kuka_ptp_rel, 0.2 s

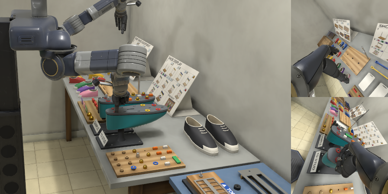R joints 42 100 -115 121 76 -24 13, 351 -29 155, 1 5 -100, 31 95 5, 5, tips 17 33 106, 19 60 108, 7 45 63, -10 42 56, -22 42 51. L joints 56 100 -57 54 43 -104 53, 539 560 428, -1 0 -100, -34 -94 1, 96, tips 15 12 123, 21 -106 124, 4 -106 125, -13 -107 122, -28 -104 102. Torso joints 643. Base. Camera -42 -1451 753, 33 88 -33, 94 -33 6

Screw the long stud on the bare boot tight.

R: PTP_REL {A1 1.93, A2 -7.18, A3 3.64, A4 3.21, A5 -16.12, A6 -10.51, A7 17.28}
R: GRIP(0.0)
L: PTP_REL {A1 0.21, A2 -0.13, A3 0.05, A4 0.14, A5 0.03, A6 0.07, A7 -0.04}
